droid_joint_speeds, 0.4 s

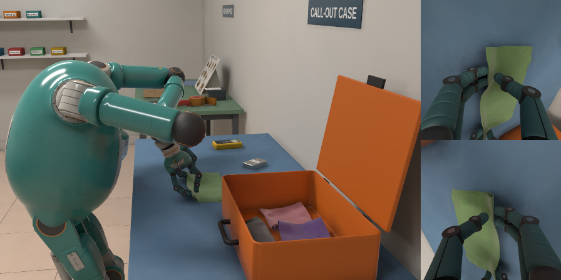R joints 83 48 -91 135 -138 88 111, 365 -100 830, 42 -2 -91, -91 1 -42, 8, tips 0 -13 145, 12 12 146, -12 12 146. L joints 91 45 -97 133 -135 82 117, 369 84 831, 42 0 -91, 91 1 42, 8, tips 0 14 144, 12 -12 146, -12 -11 146. Torso joints 465. Base. Camera 215 -1559 1419, 14 95 -27, 99 -15 -1

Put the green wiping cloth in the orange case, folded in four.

[-0.01, -0.02, 0.00, 0.06, -0.01, 0.06, 0.05, 0.76, 0.000, -0.003, 0.000, 0.000, 0.003, -0.001, 0.000, 0.001, 0.000, 0.02, -0.02, -0.02, 0.07, 0.00, 0.04, 0.07, 0.76, 0.000, 0.005, -0.001, 0.000, -0.001, 0.000, 0.000, -0.003, -0.001, 0.000, 0.000, 0.000, 0.000]
